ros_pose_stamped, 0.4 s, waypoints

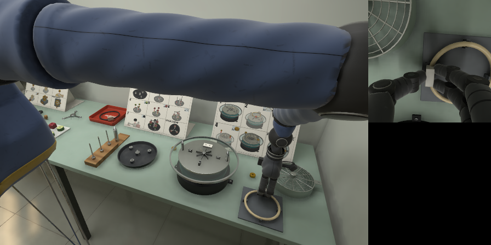R 513 -791 42, 0 1 -100, -100 -2 0, 10, tips 0 -16 176, 15 16 178, -15 16 178. Base. Camera -155 -699 725, 79 31 -53, 37 -93 0
pose: {position: {x: 0.5126, y: -0.7911, z: 0.0419}, orientation: {x: -0.714, y: 0.700, z: 0.003, w: 0.002}}
gripper: {position: 0.0100}
thumb: {thumb_x: 0.0000, thumb_y: -0.0163, thumb_z: 0.1759}
index: {index_x: 0.0152, index_y: 0.0162, index_z: 0.1777}
middle: {middle_x: -0.0152, middle_y: 0.0161, middle_z: 0.1776}
base: {forward: 0.0000, left: 0.0000, turn_left: 0.000}

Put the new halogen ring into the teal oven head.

pose: {position: {x: 0.5131, y: -0.7914, z: 0.0756}, orientation: {x: -0.714, y: 0.700, z: 0.003, w: 0.002}}
gripper: {position: 0.0000}
thumb: {thumb_x: 0.0000, thumb_y: 0.0034, thumb_z: 0.1666}
index: {index_x: 0.0152, index_y: -0.0005, index_z: 0.1709}
middle: {middle_x: -0.0152, middle_y: 0.0002, middle_z: 0.1712}
base: {forward: -0.0001, left: 0.0000, turn_left: 0.000}
